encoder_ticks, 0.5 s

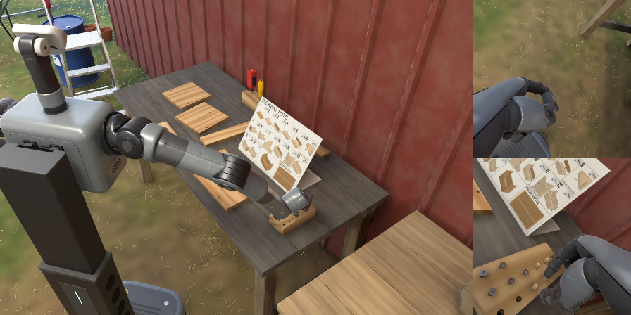R joints -10 81 -49 66 39 15 55, 347 -695 875, 5 -1 -100, 97 -24 5, 6, tips 17 30 124, 25 62 125, 6 44 75, -13 40 67. L joints -13 71 -41 116 41 -30 134, 387 272 881, 24 -81 -54, -22 -59 78, 0, tips 35 -78 94, 29 -109 121, 6 -41 65, -13 -37 60. Torso joints 839. Base. Camera -696 -720 2048, 73 19 -66, 24 -97 -1
1934,2966,1486,2798,2496,2215,2675,6,17,30,124,25,62,125,6,44,75,-13,40,67,1902,2856,1581,3367,2519,1702,3575,0,35,-78,94,29,-109,121,6,-41,65,-13,-37,60,839,0,0,2048

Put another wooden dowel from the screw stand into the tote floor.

1930,2964,1492,2802,2497,2209,2672,6,17,30,124,25,62,125,6,44,75,-13,40,67,1901,2856,1581,3367,2519,1703,3575,0,35,-78,94,29,-109,121,6,-41,65,-13,-37,60,839,0,0,2048
